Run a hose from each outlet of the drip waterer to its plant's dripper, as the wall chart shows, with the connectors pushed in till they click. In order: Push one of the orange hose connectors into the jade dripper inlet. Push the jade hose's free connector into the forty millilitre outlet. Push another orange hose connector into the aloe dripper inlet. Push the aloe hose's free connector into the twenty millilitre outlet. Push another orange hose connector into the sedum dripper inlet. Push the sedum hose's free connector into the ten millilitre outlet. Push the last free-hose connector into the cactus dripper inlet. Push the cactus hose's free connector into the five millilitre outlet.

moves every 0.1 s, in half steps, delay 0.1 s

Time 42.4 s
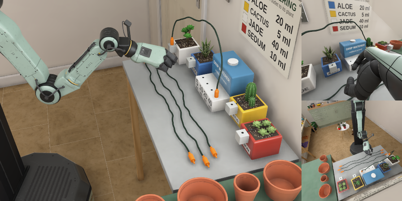C537 R504696570537579550588487454014t522533629i523579630m508553590r487548579e388712554

R446524618483444511500
R445526619485446510500
R446532613486450512500
R449536604486452512500
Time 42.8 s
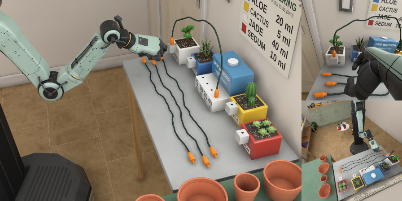C537 R491702596510587548599492494014t522533629i523579630m508553590r487548579e389712558

R462540583488458508500
R475542560492466506500
R484536534494476506500
R494524516498486504500
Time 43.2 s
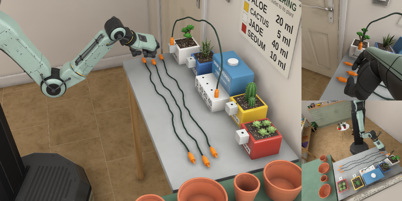C537 R483712612491591540597499525014t522533629i523579630m508553590r487548579e390711564

R499514506498494501500
R501508502
R500504500501498502500
R500502500
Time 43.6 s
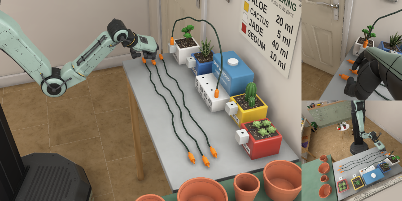C537 R482714613489591539596500528014t522533629i523579630m508553590r487548579e391711564

R500500500500500500500
R500500500
hold
hold
R499512506
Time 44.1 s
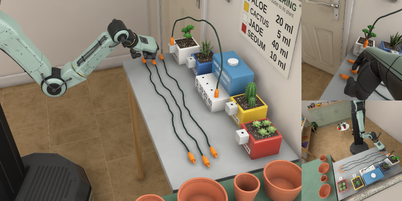C537 R482714613489591539596500528014t522533629i523579630m508553590r487548579e391711564

R497524509
R493536514
R491540516500498500500
R491538511500496500500
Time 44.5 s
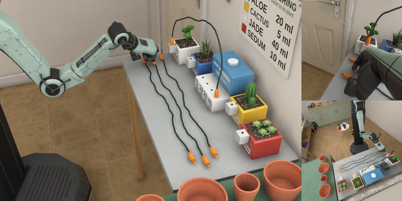C537 R482719615488591539596500528014t522533629i523579630m508553590r487548579e388712564

R492526503500496500500t500502500i500499500
R494516499500496500500t500505500i501495500
R496514498i500496500
Ri500496500
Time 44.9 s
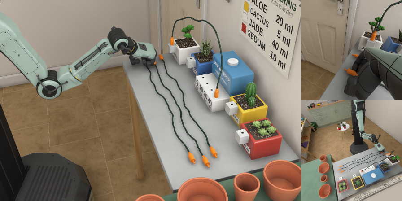C537 R480725616488591539595499531009t522536629i524576630m508553590r487548579e385713563

R500512500i500495500
Rt500501500
Rt500502500i501495500
Rt500503500i501495500
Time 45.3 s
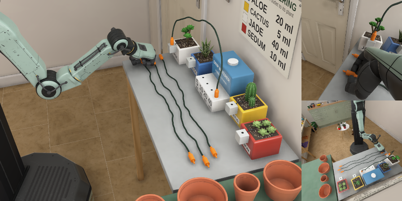C537 R480725616489592539595498531004t522539629i524571630m508553590r487548579e385714563

Rt500499500i500500501
Rt500504498i500497498m500500499r500500499
Rt501509495i501492495m500499496r500500497
Rt501513494i502489493r500500496
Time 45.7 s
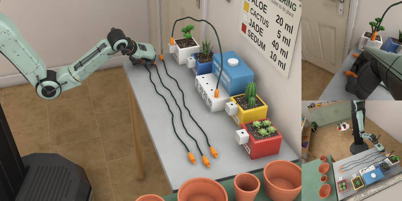C537 R480725616489592539595498531002t522540628i524569630m508553589r487548579e385714563

R498510501t501511495m500500496
R498506501t501513495i502488494m500500496r500500497
R500500500m500500496r500500497
R500488500t501512495m500500496r500500497
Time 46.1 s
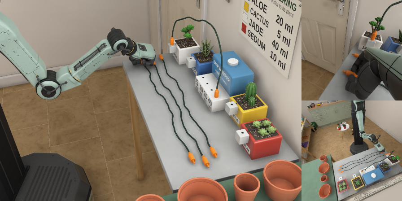C537 R480725616488591539595499531000t523541628i524569630m508552583r487548574e385713563

R500476500m500500496r500501497
R500474500t501508496i502490495m500500496r500501497
R500480500t500504498i501494497r500501497
R500488500m500501498r500501497
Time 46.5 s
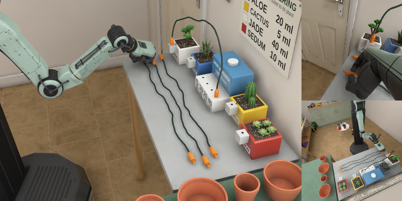C537 R480721616487591539595500531000t523541628i524569631m508552578r487549571e387713564

Rr500501498
Rm500502499r500502499
hold
hold
hold
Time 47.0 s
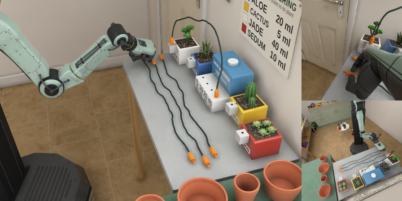C537 R480720616487591539595500531002t522541628i524569631m508554576r487552568e388712564

R503506501499500498500
R506512501
R507518503497500499500
R507520503
R504514502499500498500
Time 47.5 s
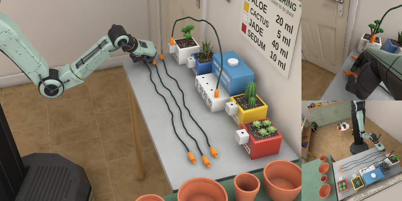C537 R481722616487592538595500531002t522540628i524569631m508554576r487552568e387712564

R500508500499500498500
hold
R500502500
hold
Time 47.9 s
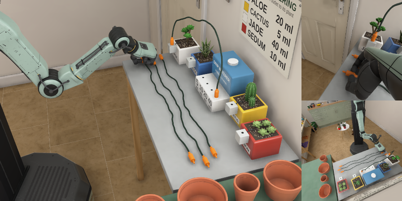C537 R481724617488592537595500531002t522540628i524569631m508554576r487552568e387713564

hold
Rt501504499i501495498
Rt500501499i500498499
Rt500499500i500501500
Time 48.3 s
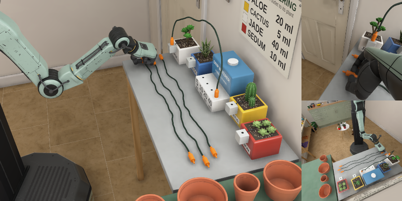C537 R481725617488592537595500531002t522540629i524569631m508554576r487552568e387713564

hold
Rt500499500i500501500
Ri500501500
Rt500497500i499503500
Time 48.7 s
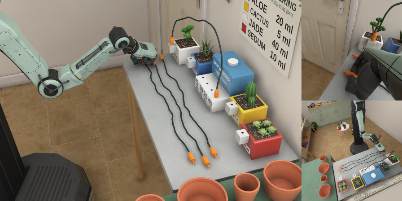C537 R481725617488592537595500531005t522539629i524570631m508554576r487552568e387713564

Rt500493500i499508499m500499504r500499503
Ri499508499m500500507r500498507
Rt500497500m500500507r500497508
Ri500502500m500500507r500498507
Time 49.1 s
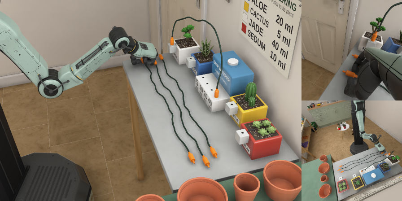C537 R481725617488592537595500531015t522532628i523579630m508554582r487549574e387713564

Rt500501500m500499506r500499505
Rm500499505
hold
hold
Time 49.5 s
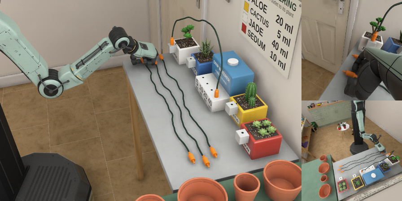C537 R481725617488592537595500531013t522533628i523579630m508552589r487548579e387713564

Rm500500501
hold
R500496500
R502492499
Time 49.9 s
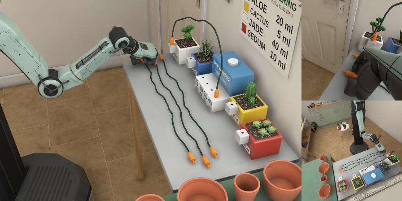C537 R481725617488592537595500531013t522533628i523579630m508552590r487548579e387713564

R502482496
R503472493
R503468491
R502466489
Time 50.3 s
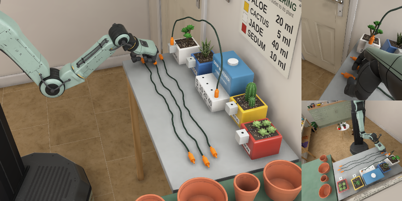C537 R482720616488592537595500531013t522533628i523579630m508552590r487548579e388712564

R502470489
R503480493
R502490496
R501496497
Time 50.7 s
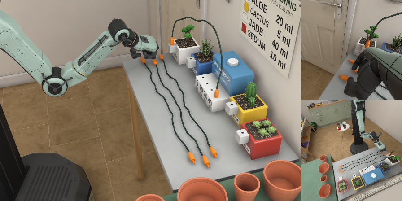C537 R482714614488592537595500531013t522533628i523579630m508552590r487548579e391711564

hold
R500498500
hold
hold
hold
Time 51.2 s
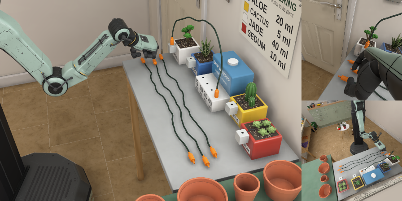C537 R483714613488592537595500531013t522533628i523579630m508552590r487548579e392710564

R497512502500498500500
R493526507501496502500
R490538514503494501500
R488544515503492501500
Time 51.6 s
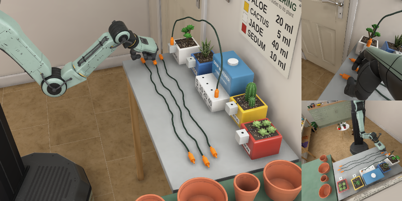C537 R481719615486592537594500534013t522533628i523579630m508552590r487548579e389712564

R488538508503492501500
R491528501503494501500t500501500i500499500
R494518499500496500500t500505500i500496500
R496510498500498500500
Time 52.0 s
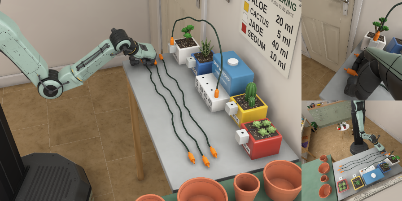C537 R479725616484591538592500539013t522534628i523579630m508552590r487548579e387713563

R497504499500498500500i500496500
R500504500i501496500
Ri501496500
Rt499502500i500496500
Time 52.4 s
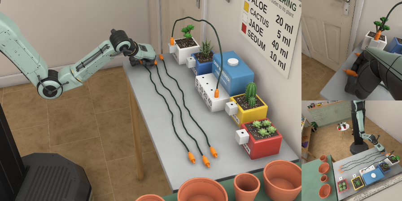C537 R479726616484591537592500540006t523538628i524573630m508552590r487548579e386713563

Ri500496501
Rt500503500i499500500
Rt500502499i501497498m500500499r500500499
Rt501507497i502492496m500500496r500500497
